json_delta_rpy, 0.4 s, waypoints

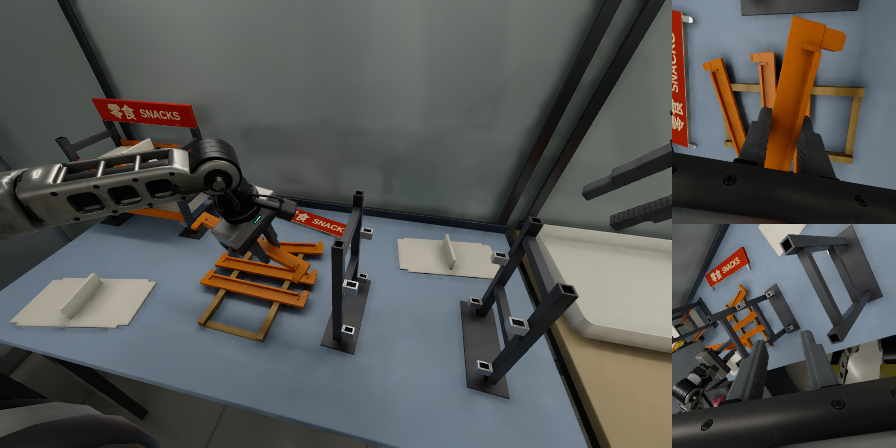R 463 -139 376, 17 53 -83, -17 -81 -56, 34. L 407 311 170, 24 -6 -97, -97 8 -25, 25. Base. Head 24 39. Camera 118 35 547, 70 32 -63, 41 -91 0

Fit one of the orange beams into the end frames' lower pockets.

{"right": {"position": {"x": 16.7, "y": 43.1, "z": 0.1}, "rotation": {"roll": -1.3, "pitch": 20.5, "yaw": -16.9}}, "left": {"position": {"x": 58.1, "y": -47.7, "z": 130.8}, "rotation": {"roll": 13.8, "pitch": -16.1, "yaw": -18.7}, "grip": 0.14}}
